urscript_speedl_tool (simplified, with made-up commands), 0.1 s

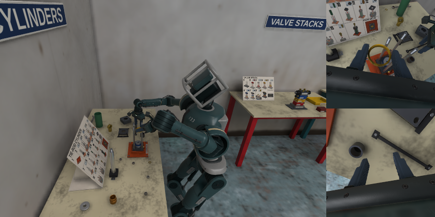R -164 885 1295, 0 100 0, -76 0 65, 52. L -117 707 995, -75 54 38, 46 0 89, 49. Base. Camera 967, 2 48 88, 100 -5 0

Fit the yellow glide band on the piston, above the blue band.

right: speedl(in_tool([0.000, 0.000, 0.000, 0.00, 0.00, 0.00]), a=5)
right: rq_move(134)
left: speedl(in_tool([0.057, 0.143, 0.022, -0.54, 0.01, 0.30]), a=5)
left: rq_move(147)
set_base([0.000, 0.000, 0.00])
